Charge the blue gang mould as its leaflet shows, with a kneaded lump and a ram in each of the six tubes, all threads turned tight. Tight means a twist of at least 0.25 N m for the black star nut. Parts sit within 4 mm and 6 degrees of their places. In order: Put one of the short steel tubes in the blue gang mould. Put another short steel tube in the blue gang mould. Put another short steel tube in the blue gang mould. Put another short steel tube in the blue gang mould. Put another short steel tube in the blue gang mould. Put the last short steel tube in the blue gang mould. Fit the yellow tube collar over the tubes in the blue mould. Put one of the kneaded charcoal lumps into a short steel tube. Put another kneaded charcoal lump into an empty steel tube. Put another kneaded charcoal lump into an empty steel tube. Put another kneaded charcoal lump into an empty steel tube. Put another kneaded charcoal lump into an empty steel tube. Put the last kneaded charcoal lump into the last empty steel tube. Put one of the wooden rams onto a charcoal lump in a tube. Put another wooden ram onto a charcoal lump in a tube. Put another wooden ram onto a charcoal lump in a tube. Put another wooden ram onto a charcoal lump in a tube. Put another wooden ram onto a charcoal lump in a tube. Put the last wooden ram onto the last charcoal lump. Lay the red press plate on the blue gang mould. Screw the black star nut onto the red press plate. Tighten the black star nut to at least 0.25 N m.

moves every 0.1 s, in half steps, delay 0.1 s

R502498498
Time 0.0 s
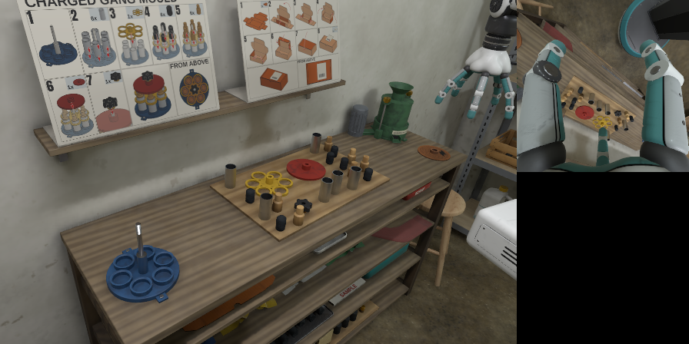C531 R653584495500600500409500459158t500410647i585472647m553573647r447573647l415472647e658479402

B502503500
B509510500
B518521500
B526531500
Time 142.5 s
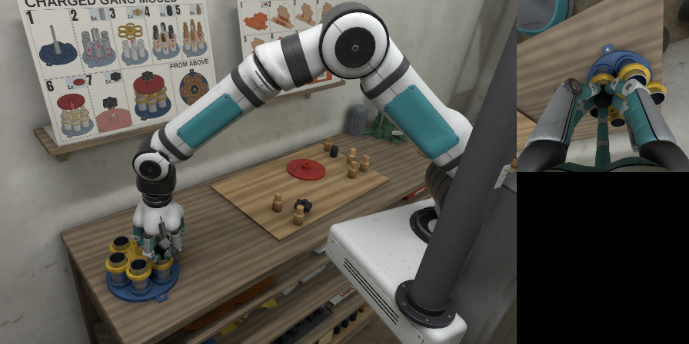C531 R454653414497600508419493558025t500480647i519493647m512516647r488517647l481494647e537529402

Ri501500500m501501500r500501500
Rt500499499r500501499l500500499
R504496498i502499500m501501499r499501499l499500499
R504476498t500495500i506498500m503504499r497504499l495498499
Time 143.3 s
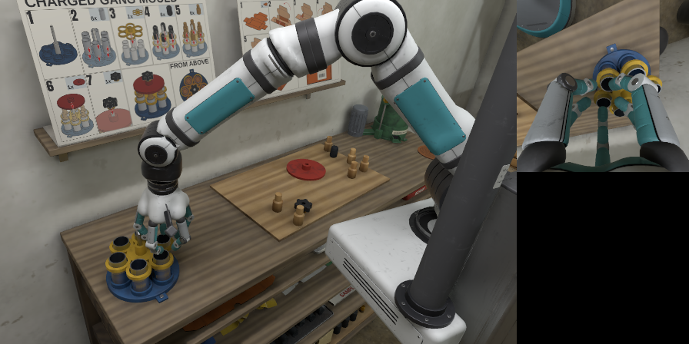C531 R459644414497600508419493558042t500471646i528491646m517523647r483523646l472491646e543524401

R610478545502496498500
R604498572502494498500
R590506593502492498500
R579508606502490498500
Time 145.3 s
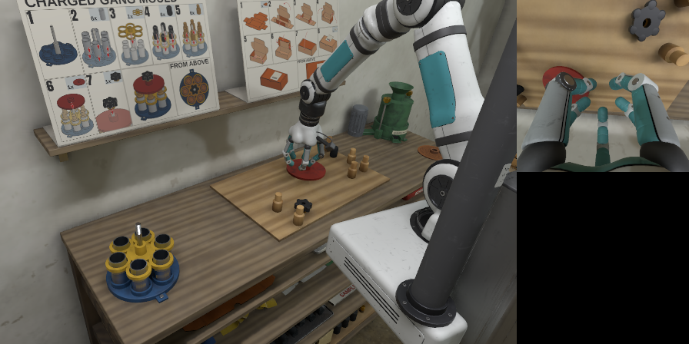C531 R548649523497599516403493523043t500471646i528491646m518524647r483524646l472490647e581518444

R575508608504488498500
R575508608506488500500
R575508608506490500500
R575508608504490500500
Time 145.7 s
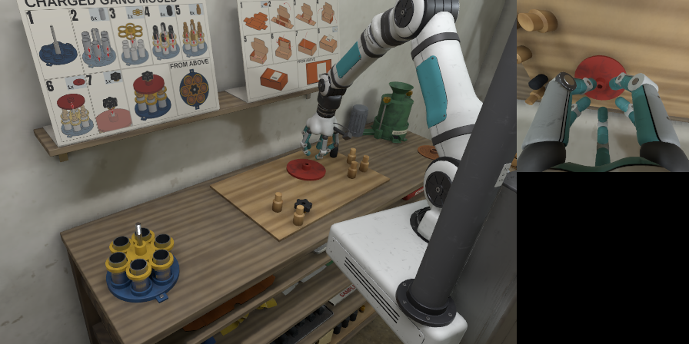C531 R565651546496598518401493514043t500471646i528491646m518524647r483524646l472490647e587527456

R575510606504490500500
R572512603504492500500
R568512595504494500500
R558514576
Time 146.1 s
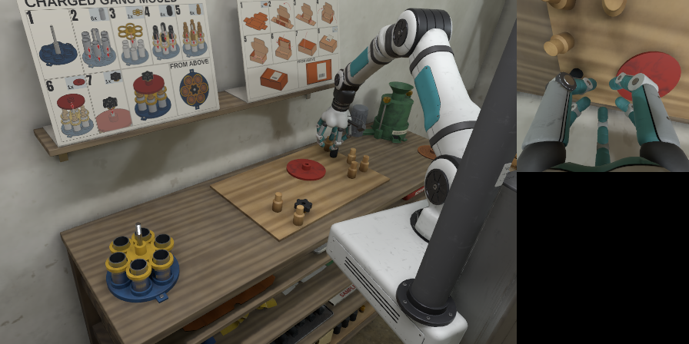C531 R580654568495598519401493508043t500471646i528491646m518524647r483524646l472490647e594540469

R547516556
R531520536
R518522521
R507514509
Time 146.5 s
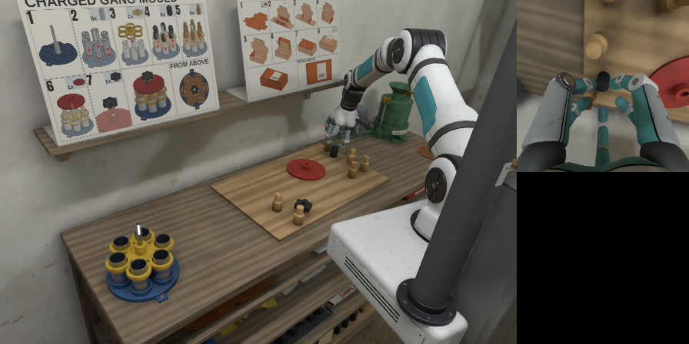C531 R588658578495598520400493507043t500471646i528491646m518524647r483524646l472490647e597550475

R502504502
hold
hold
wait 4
R500498496
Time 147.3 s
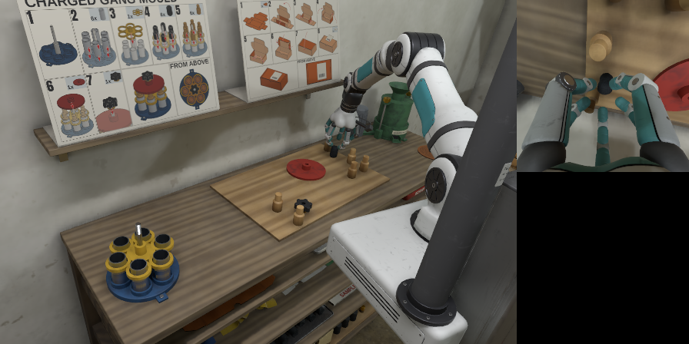C531 R588659578495598520400493507043t500471646i528491646m518524647r483524646l472490647e597550475

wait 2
R500498498
hold
R500500498
R498514500
R498530502
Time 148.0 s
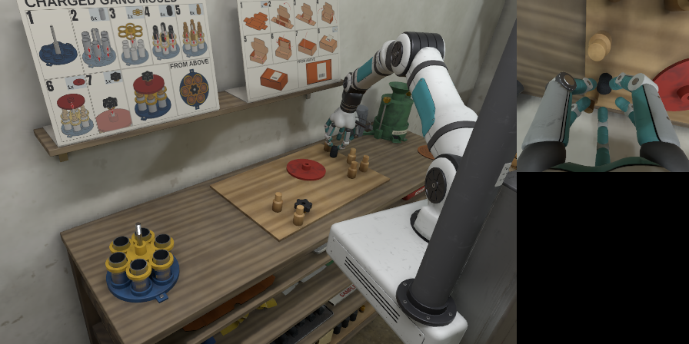C531 R588660578495598520400493507043t500471646i528491646m518524647r483524646l472490647e597551475

R498536502
R500532500
R500518498
hold
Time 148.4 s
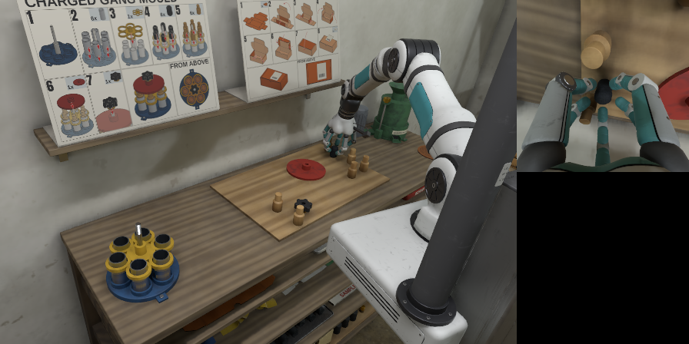C531 R587667579495598520400493507043t500471646i528491646m518524647r483524646l472490647e596555477

hold
hold
Rt500503500i497501500m498497500r501498500l503501500
R500500498t500507500i494502500m496494500r503495500l506503500
Rt500510500i491503500m494492500r505493500l510504500
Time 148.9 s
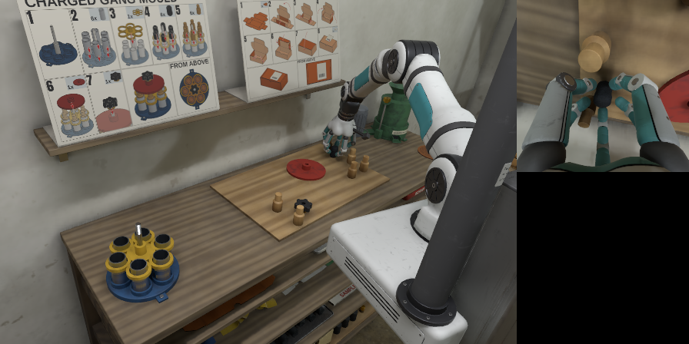C531 R587667579495598520400493507039t500473646i526491647m516522647r483522646l474491647e596555477

Rt500511500i489504500m493491500r507491500l511504500
Rt500505500i495502500m496496500r506492500l505502500
Rt500499500i495502500m499499500r500501500l501500500
Rt500504498i495501497m496495497r503497497l506502497
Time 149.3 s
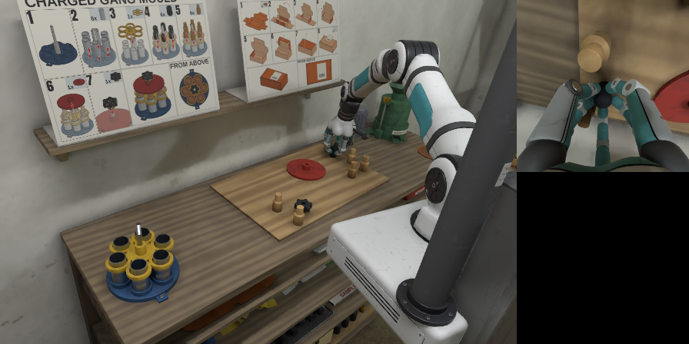C531 R587667579495598520400493507027t500479647i520493648m513517648r487518648l480494648e596555477

Rt500508496i491503494m493491494r505493494l511503494
Rt500509496i490503494m492490493r507490494l513504493
R500496498t500507497i492503496m494492495r505492496l510503495
R493484489r505493496
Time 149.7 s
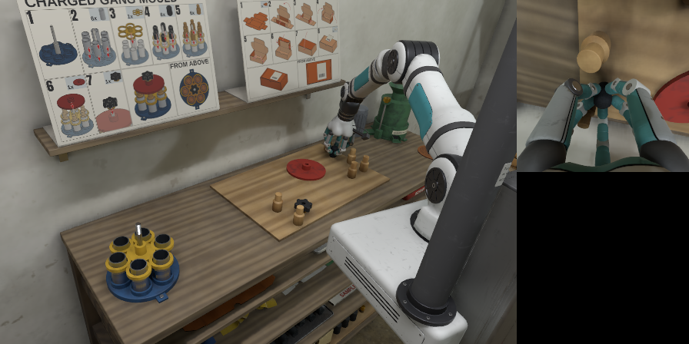C531 R587668579495598520400493507025t500481647i519494646m512516647r487517646l481494647e596555477

R482470473
R460468447i491502495m493492495
R440472425
R429476409t500507496r506493496
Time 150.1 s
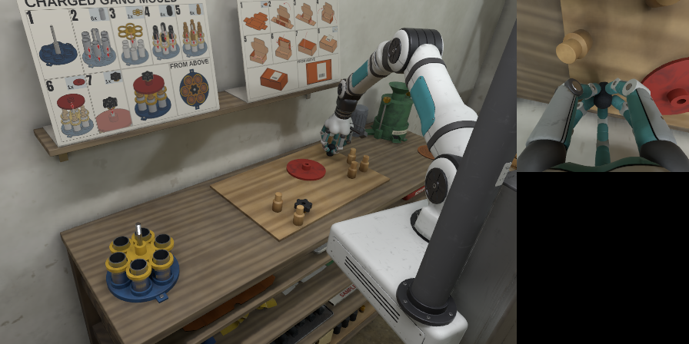C531 R579662569495598521401493507025t500481647i519494646m512516647r487517646l481494647e592544471

R424476402t500508496i490503495m493491494r506492495l511504494
R422478400498498500500m493490494
R422480400i489503495m492489494r507491495l512504494
R422480400498500500500t500509496i488503494m491489493
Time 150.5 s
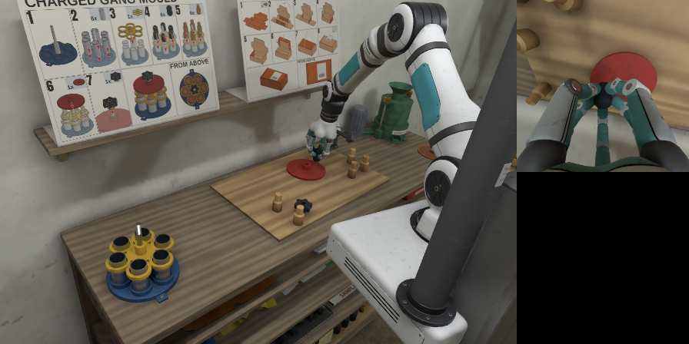C531 R562658548495598520400494507024t500481646i519494646m512516647r488517646l481494647e585530460

R422478400
R422478400498500500500
R422480400
R424480402
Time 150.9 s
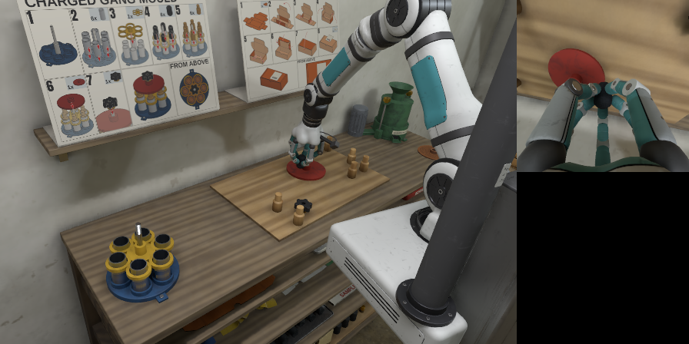C531 R544653526496598520400494507024t500481647i519494646m512516647r488517646l481494647e578521447

R424480402
R424480402
R424480402
R424480402496498500500
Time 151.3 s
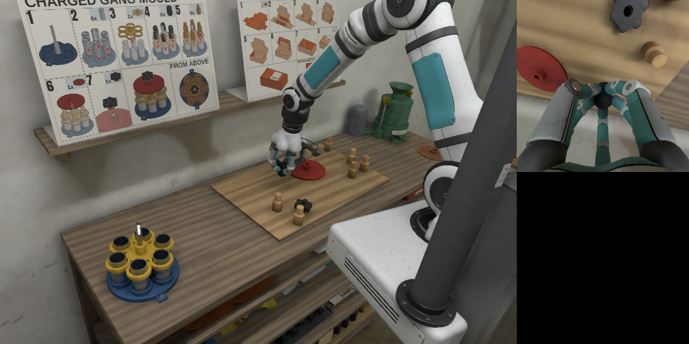C531 R529650508496598520400494507024t500481647i519494646m512516647r488517646l481494647e574517438

R424480402
R422480402
R422478400
R424478400
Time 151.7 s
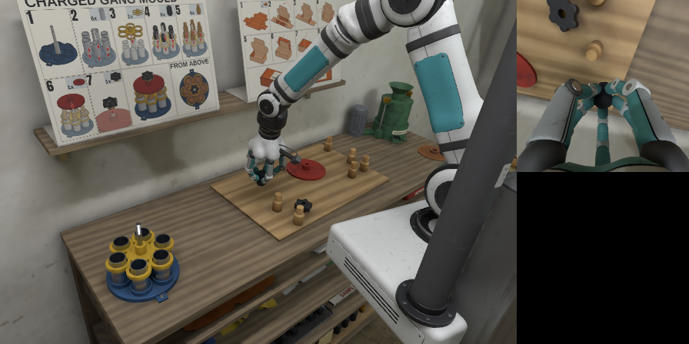C531 R511646487496598519400494506024t500481647i519494646m512516647r488517646l481494647e569514427

R426480402
R424480402
R422480402498500500500
R422478402
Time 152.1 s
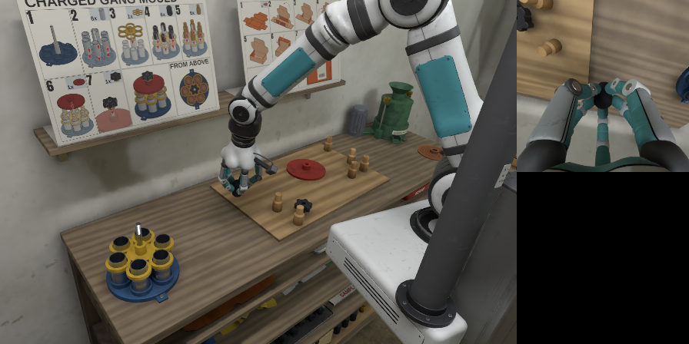C531 R493642466496598519400494507024t500481647i519494646m512516647r488517646l481494647e564513418

R424480402
R424480402
R424480402
R424478400
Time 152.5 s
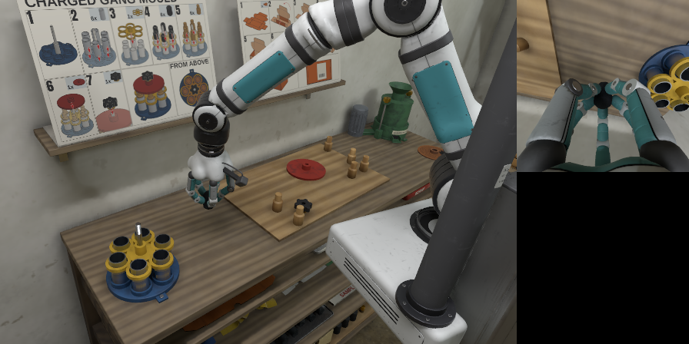C531 R473637442496598519400495507024t500481647i519494646m512516647r488517646l481494647e556515409

R424480400496500500500
R424482402
R424488404
R428502407
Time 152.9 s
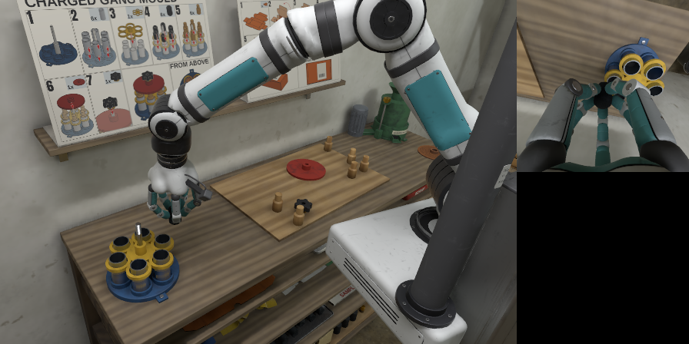C531 R456634421497598517400495507024t500481647i519494646m512516647r488517646l481494647e546521402

R435516415
R451528434
R466536453
R484538475
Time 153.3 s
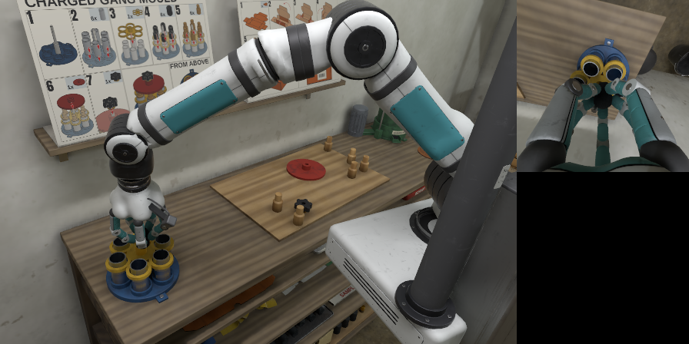C531 R445639407497598517400496507024t500481647i519494646m512516647r488517646l481494647e538528397

R495534490500498502500
R500518498
hold
R502498500
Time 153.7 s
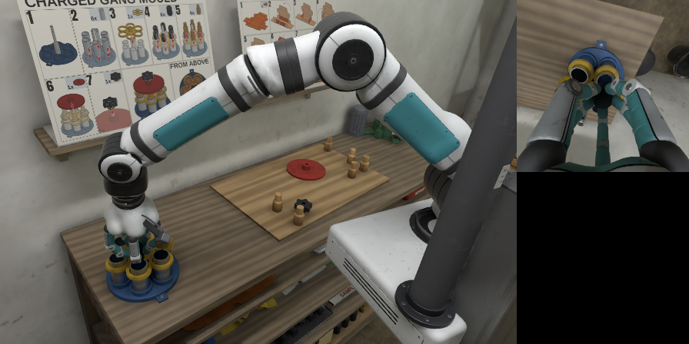C531 R443645405496598517400495506024t500481647i519494646m512516647r488517646l481494647e534532395

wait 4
R504496502
hold
hold
hold
Rt500509495i489504494m490490493r506491495
hold
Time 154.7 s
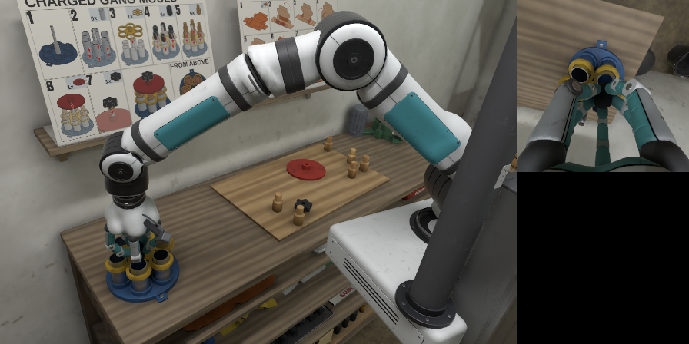C531 R443645405496598517400495506024t500481647i519494646m512516647r488517646l481494647e535532395

hold
R502510500
R502520498
R502522498
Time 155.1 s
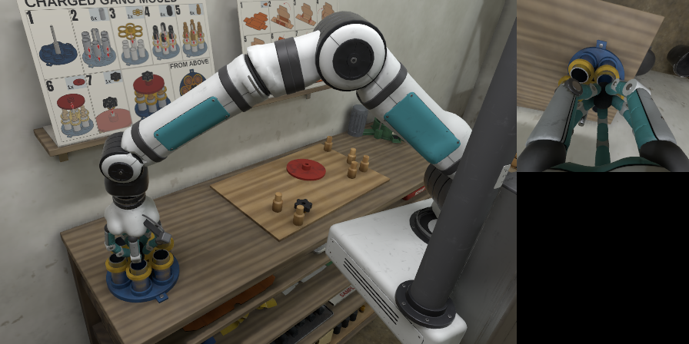C531 R443647405496598517400495506024t500481646i519494646m512517647r487517646l481494647e534533395

R504520500
R504520500
R502520500
R502512500
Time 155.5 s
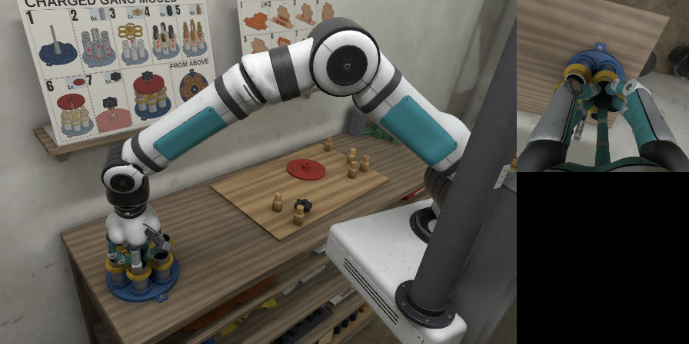C531 R443651405496598517400495506024t500481646i519494646m512517647r487517646l481494647e532534395

hold
hold
hold
Rt500505498i494501498m495494497r504495498l506502498
